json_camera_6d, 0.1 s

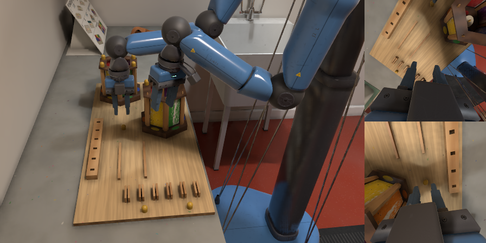R -212 -39 1133, -2 89 46, -99 5 -14, 29. L -58 -53 944, -19 78 60, 78 -25 58, 42. Base. Camera 726, 4 -82 -58
{"right": {"position": [-0.212, -0.039, 1.133], "rotation": [0.143, 0.459, -0.877, -0.989, 0.049, -0.136], "gripper": 0.029}, "left": {"position": [-0.058, -0.053, 0.944], "rotation": [-0.599, -0.574, 0.559, 0.778, -0.250, 0.576], "gripper": 0.042}, "base": [0.000, 0.000, 0.000]}

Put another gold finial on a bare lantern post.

{"right": {"position": [-0.213, -0.014, 1.153], "rotation": [0.141, 0.460, -0.877, -0.990, 0.042, -0.137], "gripper": 0.029}, "left": {"position": [-0.058, -0.053, 0.944], "rotation": [-0.599, -0.574, 0.559, 0.778, -0.250, 0.576], "gripper": 0.042}, "base": [0.000, 0.000, 0.000]}
